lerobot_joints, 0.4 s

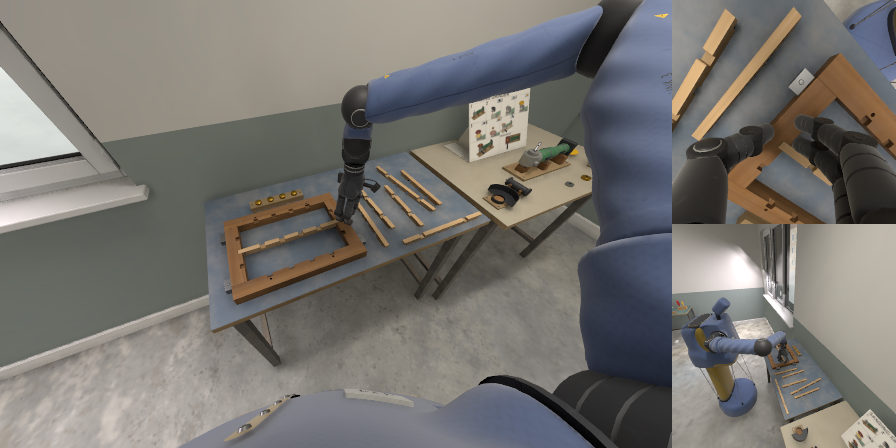R joints 110 31 -116 114 -67 11 25, 685 -104 88, -2 3 -100, -83 55 3, 24, tips 0 -24 177, 15 22 178, -15 22 178. Torso joints 630. Base. Head -5 47. Camera 136 -11 644, 67 -6 -74, -8 -100 0
{"j1.pos": 110.2, "j2.pos": 30.7, "j3.pos": -116.2, "j4.pos": 114.0, "j5.pos": -67.3, "j6.pos": 10.7, "j7.pos": 24.9, "grip.pos": 15, "thumb_x.pos": 0.0, "thumb_y.pos": -23.8, "thumb_z.pos": 176.6, "index_x.pos": 15.2, "index_y.pos": 22.0, "index_z.pos": 178.2, "middle_x.pos": -15.2, "middle_y.pos": 22.4, "middle_z.pos": 177.9, "t1.pos": 629.6, "forward.pos": 0.0, "left.pos": 0.0, "turn_left.pos": 0.0, "pan.pos": -4.9, "tilt.pos": 47.2}

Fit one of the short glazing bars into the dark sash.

{"j1.pos": 110.4, "j2.pos": 39.4, "j3.pos": -117.6, "j4.pos": 113.7, "j5.pos": -69.2, "j6.pos": 9.3, "j7.pos": 40.5, "grip.pos": 15, "thumb_x.pos": 0.0, "thumb_y.pos": -23.6, "thumb_z.pos": 176.5, "index_x.pos": 15.2, "index_y.pos": 22.1, "index_z.pos": 178.2, "middle_x.pos": -15.2, "middle_y.pos": 22.3, "middle_z.pos": 177.8, "t1.pos": 629.6, "forward.pos": 0.0, "left.pos": -0.1, "turn_left.pos": 0.0, "pan.pos": -4.8, "tilt.pos": 47.2}
